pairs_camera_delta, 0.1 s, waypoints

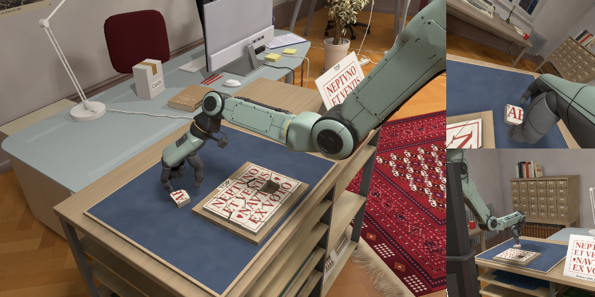R -116 106 1133, 6 83 55, -98 16 -15, 37, tips 20 17 149, 20 95 150, 8 52 89, -13 49 79. Base. Camera 777, -5 -84 -55

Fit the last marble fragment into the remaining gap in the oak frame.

position x=-10 y=+0 z=+4 rotation rx=-0.8 ry=-8.8 rz=-5.8 grip=+1 thumb thumb_x=+0 thumb_y=+1 thumb_z=+0 index index_x=+0 index_y=-1 index_z=+0 middle middle_x=+0 middle_y=+0 middle_z=-1 ring ring_x=+0 ring_y=+0 ring_z=+0 | base forward=+0 left=+0 turn_left=+0.0
